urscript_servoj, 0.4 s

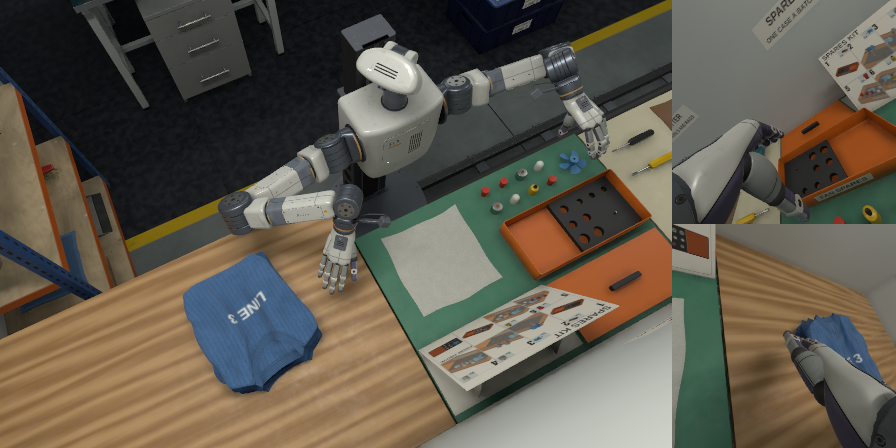R joints 126 77 -93 133 90 -113 95, 371 -339 907, -13 11 -99, 69 -70 -17, 28, tips 55 104 74, 26 141 100, 4 153 102, -18 145 97, -39 120 89. L joints 108 81 -55 124 81 -92 43, 437 356 1053, 34 2 -94, -94 -5 -34, 96, tips 15 12 123, 21 -105 124, 4 -107 126, -12 -107 122, -27 -101 104. Torso joints 457. Base. Camera 817 -552 2201, -39 17 -91, 47 88 -4
servoj([2.1949, 1.3479, -1.6184, 2.3253, 1.5741, -1.9750, 1.6654]) # right
rq_move(180) # right
set_thumb([0.055, 0.104, 0.074]) # right
set_index([0.026, 0.141, 0.100]) # right
set_middle([0.004, 0.153, 0.102]) # right
set_ring([-0.018, 0.145, 0.097]) # right
set_little([-0.039, 0.120, 0.089]) # right
servoj([1.8783, 1.4169, -0.9546, 2.1685, 1.4204, -1.6006, 0.7435]) # left
rq_move(0) # left
set_thumb([0.015, 0.012, 0.123]) # left
set_index([0.021, -0.105, 0.124]) # left
set_middle([0.004, -0.107, 0.126]) # left
set_ring([-0.012, -0.107, 0.122]) # left
set_little([-0.027, -0.101, 0.104]) # left
set_torso([0.457])
set_base([0.000, 0.000, 0.0000])

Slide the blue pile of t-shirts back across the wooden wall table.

servoj([2.1123, 1.3704, -1.6731, 2.3637, 1.4702, -1.9741, 1.8285]) # right
set_thumb([0.055, 0.104, 0.075]) # right
set_index([0.027, 0.144, 0.096]) # right
servoj([1.8774, 1.4186, -0.9545, 2.1695, 1.4206, -1.5991, 0.7433]) # left
set_index([0.021, -0.106, 0.124]) # left
set_little([-0.028, -0.104, 0.102]) # left
set_base([0.000, 0.000, 0.0003])
